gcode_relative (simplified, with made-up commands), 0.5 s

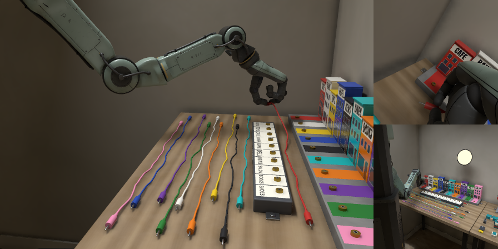R 779 -179 70, 10 4 -99, 91 -40 7, 0, tips 23 42 128, 25 66 131, 8 52 80, -13 49 71. Base. Camera 12 -1022 330, 46 84 -28, 88 -48 -1

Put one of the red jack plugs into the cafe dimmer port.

G91 G1 X-53.5 Y-46.1 Z36.5 A-27.0 B8.8 C-0.5 S0.3
M100 (thumb) 0.2 2.1 -0.5
M100 (index) 0.8 -2.0 -0.9
M100 (middle) 0.0 1.7 -2.1
M100 (ring) 0.0 2.1 -3.2
